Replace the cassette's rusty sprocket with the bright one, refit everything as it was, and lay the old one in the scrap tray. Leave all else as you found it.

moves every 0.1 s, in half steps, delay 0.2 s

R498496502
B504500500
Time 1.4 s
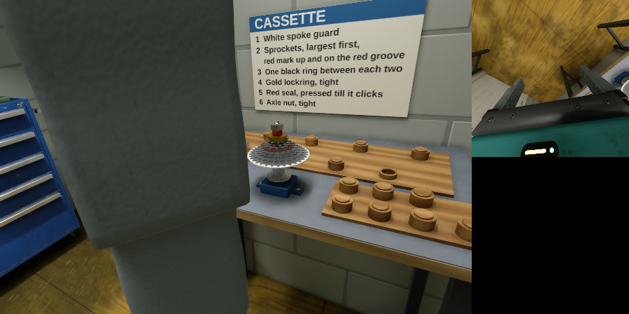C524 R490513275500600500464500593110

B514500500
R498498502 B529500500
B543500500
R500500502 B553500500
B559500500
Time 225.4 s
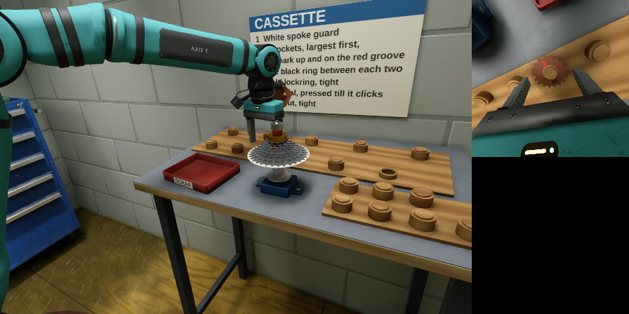C524 R515577438500600500429500571085

hold
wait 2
R498504496
R498510496
R498514496
R498514498
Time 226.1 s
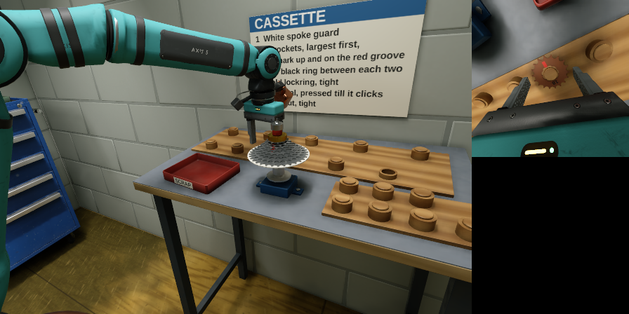C524 R515578438500600500430500571085

hold
R498504500
hold
R498498498
hold
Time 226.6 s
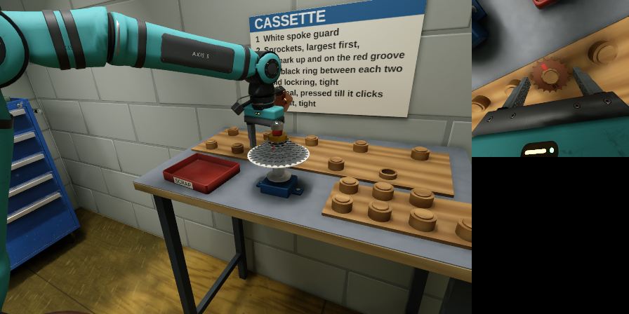C524 R515580438500600500430500571085

hold
hold
R500496498500500500480
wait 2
R498498498
R498490498
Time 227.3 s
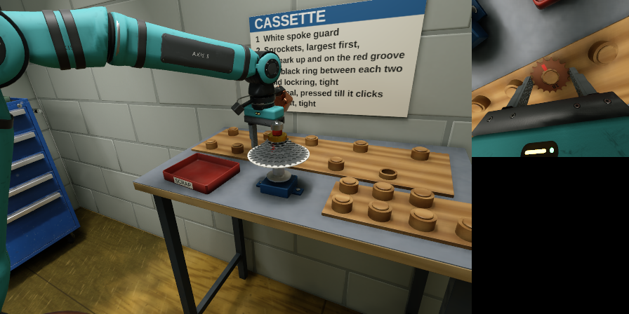C524 R515580438500600500430500571073

R498478500
R488462495
R473452488500498498500
R442456474500496498500
R407470459500494500500
R377488447500492500500
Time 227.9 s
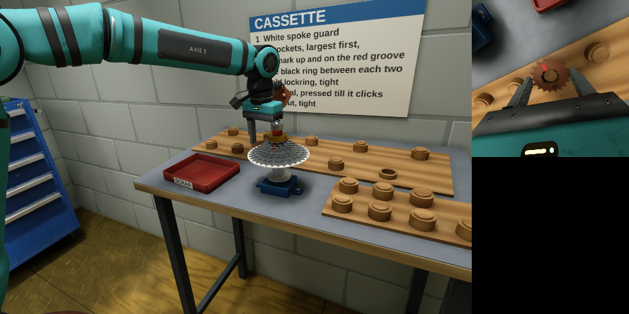C524 R512574437500600500429500571073

R364496442500492500500
R360498440502492500500
R364498442500492502500
R381506448500492502500
R412520462500494502500
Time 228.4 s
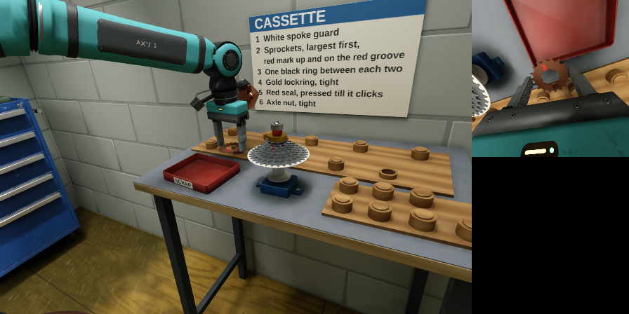C524 R484572425501600500425501566073

R447530478500496502500
R477532490
R492524497
R498512498
hold
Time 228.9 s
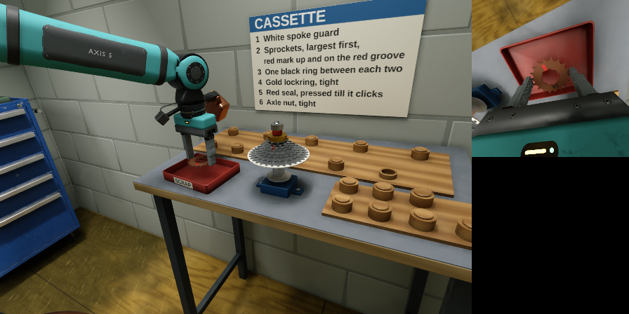C524 R469578419500600500423500563073

hold
hold
R498502498
R498506498
R498510498
R500510500
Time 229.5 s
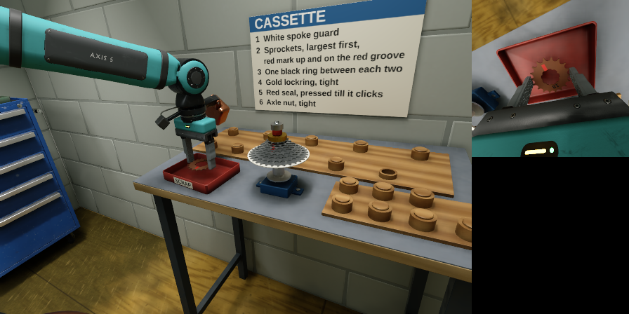C524 R469579419500600500423500563073

R500512500
R500512498
R498512498
R498510498
R498510498
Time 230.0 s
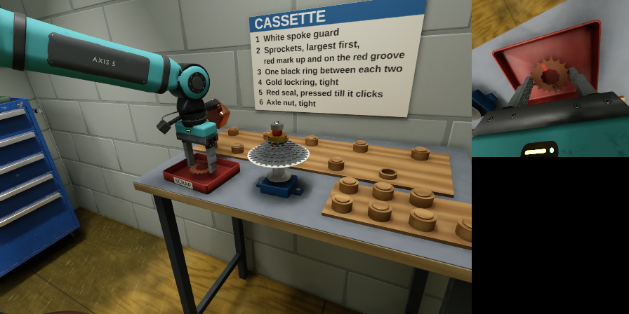C524 R469582419500600500423500563073

R498512498
R498512498
R498510500
R500506500
hold
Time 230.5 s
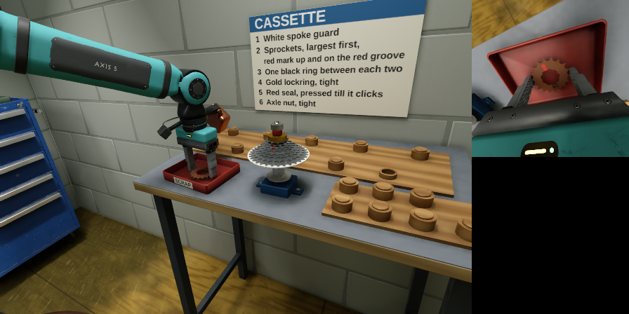C524 R469586419500600500423500563073

hold
hold
R498496498500500500513
hold
hold
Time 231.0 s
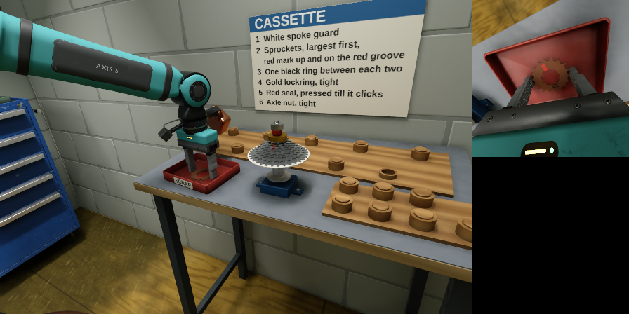C524 R469586419500600500423500563077

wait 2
R498488498
R498474498
R498442498
R498414496
R489384483
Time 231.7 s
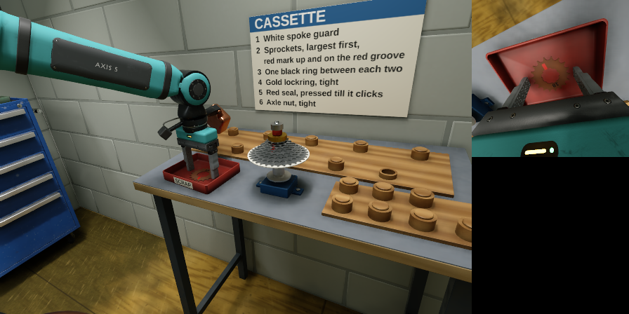C524 R469584419500600500423500563086

R478368464
R468366448
R464378439
R470406448
R477436460
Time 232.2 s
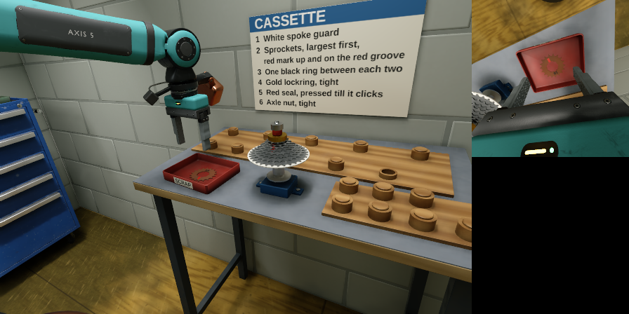C524 R465557412500600500423500564086

R487466479500500500500
R493486489
hold
hold
hold
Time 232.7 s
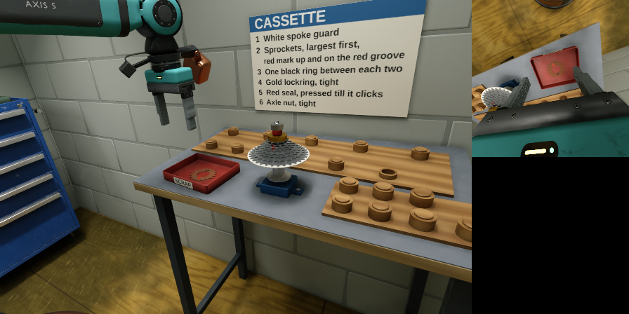C524 R461546406500600500423500563086

hold
hold
hold
hold
hold
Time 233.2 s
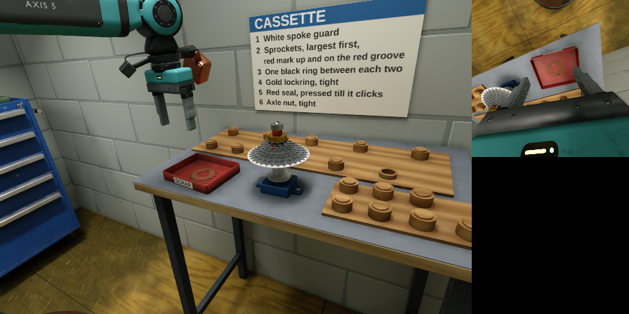C524 R461546406500600500423500563086

hold
hold
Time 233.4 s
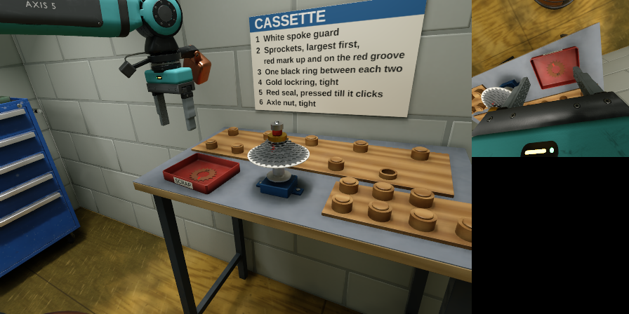C524 R461546406500600500423500563086

hold
hold
hold
hold
hold
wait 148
done
